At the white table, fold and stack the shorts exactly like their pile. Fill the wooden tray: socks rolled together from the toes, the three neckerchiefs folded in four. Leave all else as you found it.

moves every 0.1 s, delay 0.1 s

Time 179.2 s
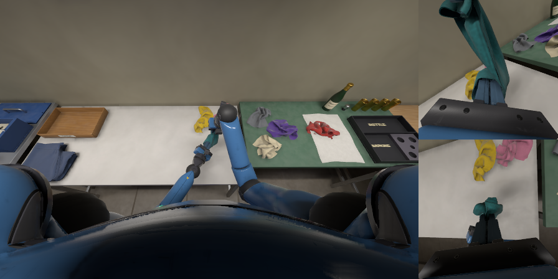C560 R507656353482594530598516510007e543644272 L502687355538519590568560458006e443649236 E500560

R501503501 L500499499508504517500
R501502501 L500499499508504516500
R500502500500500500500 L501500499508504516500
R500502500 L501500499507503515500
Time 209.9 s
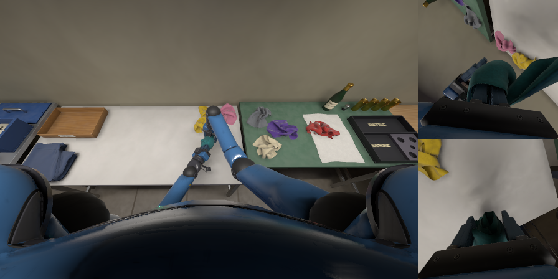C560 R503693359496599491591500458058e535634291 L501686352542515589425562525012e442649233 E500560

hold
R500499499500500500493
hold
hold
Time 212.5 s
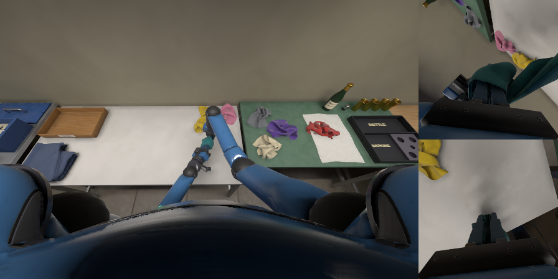C560 R503693359496599490591500458015e535634291 L501687352542515589425562525012e442649234 E500560

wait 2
L499499498
L499499496
L498499496
L498499496
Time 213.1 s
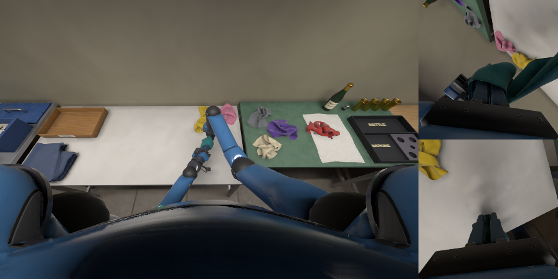C560 R503693359496599490591500458015e535634291 L500686351542516589425562525012e441649233 E500560

L498499495
L498499495
L498499495
L498499495
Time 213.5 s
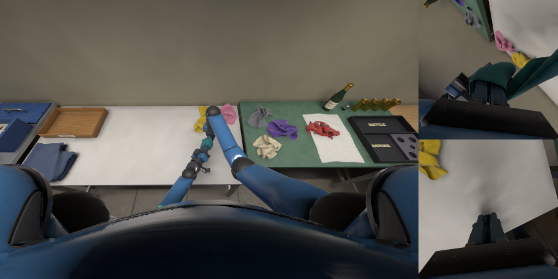C560 R503693359496599490591500458015e535634291 L499686350542515589425562525012e440649231 E500560

hold
hold
hold
hold
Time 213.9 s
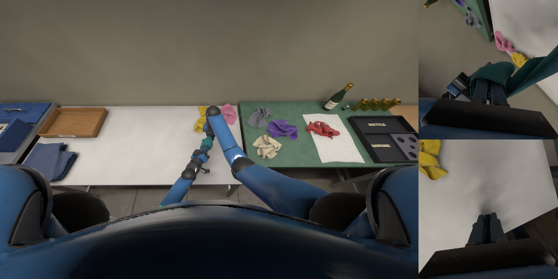C560 R503693359496599490591500458015e535634291 L499686349542515589425562525012e440648230 E500560

hold
hold
hold
hold
hold
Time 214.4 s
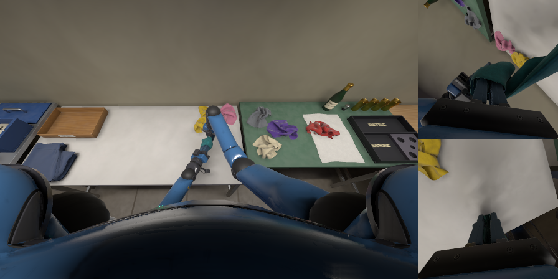C560 R503693359496599490591500458015e535634291 L499686349542515589425562525012e440648230 E500560

hold
hold
hold
hold
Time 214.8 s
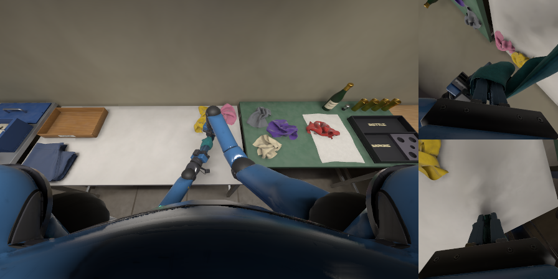C560 R503693359496599490591500458015e535634291 L499686349542515589425562525012e440648230 E500560

hold
L499499496
L497498493
L497499492
L497499493
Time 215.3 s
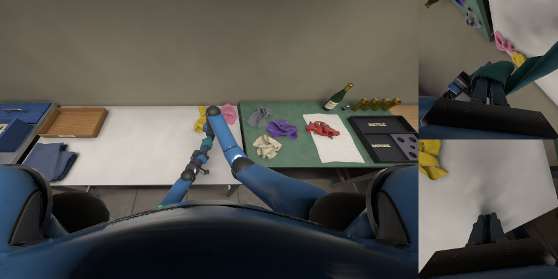C560 R503693359496599490591500458015e535634291 L498686347542516589425562525012e439648228 E500560

L497498493
L497498493
L497499493
L497499493
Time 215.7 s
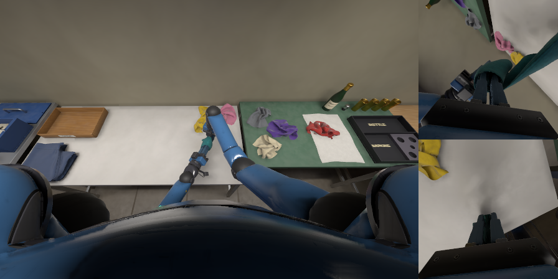C560 R503693359496599490591500458015e535634291 L497685344542516589425562525012e437647225 E500560

L497498493
L497498493
L497499493
L497498493
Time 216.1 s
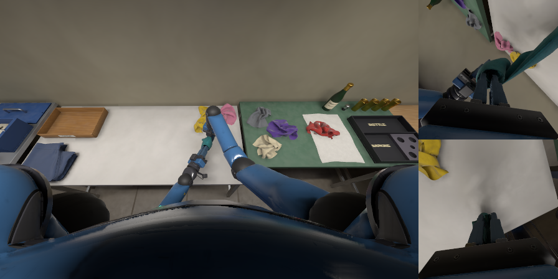C560 R503693359496599490591500458015e535634291 L495685341542516589425562525012e436647222 E500560

L497498493
L497499492
L496498491500500501500
L495497489
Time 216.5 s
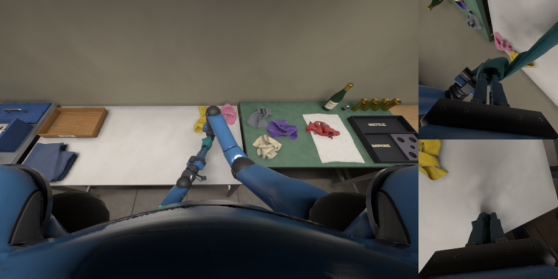C560 R503693359496599490591500458015e535634291 L494684337542516589425561525012e434645219 E500560

L494498488499500500500
L494498487
L494497487
L495497488
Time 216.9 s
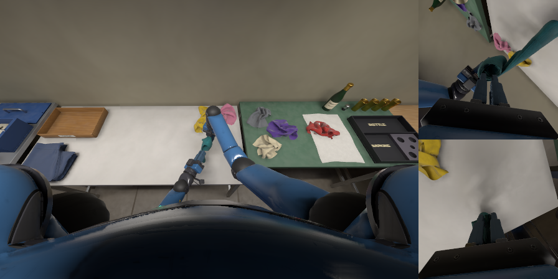C560 R503693359496599490591500458015e535634291 L491683332542517589425562524012e431643214 E500560

L495498488500501501500
L495498488499501501500
L494498488
L495498489
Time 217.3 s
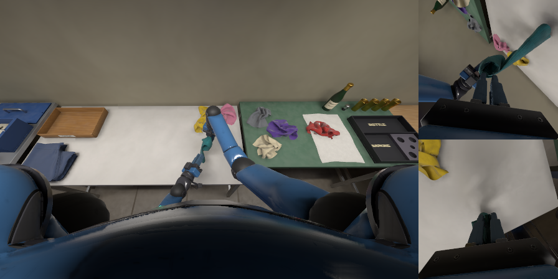C560 R503693359496599490591500458015e535634291 L489682327543518589425561524012e429641209 E500560

L497498493
L499499497
hold
hold
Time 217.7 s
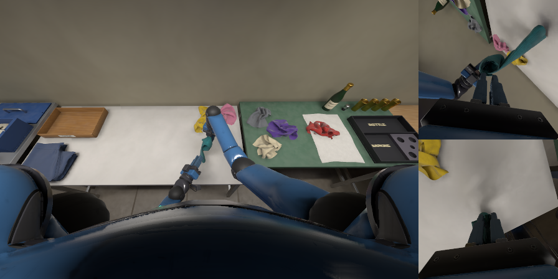C560 R503693359496599490591500458015e535634291 L488682325543518588425561524012e428640208 E500560

hold
L495498501497497494500
L489496502495494487503
L487495502494493485500
L487494502494493485504
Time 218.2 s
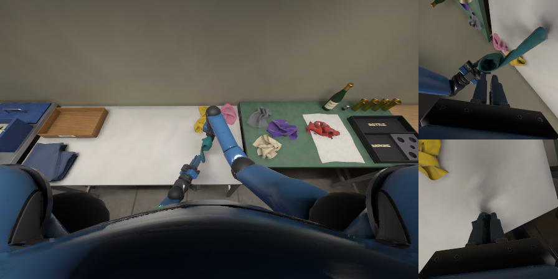C560 R503693359496599490591500458015e535634291 L485681325540517590432571517012e428640206 E500560

L487494502494493484500
L487495502495492484500
R502500499500499500500 L487495502495493485500
R505500499500498500500 L486495501495493485503
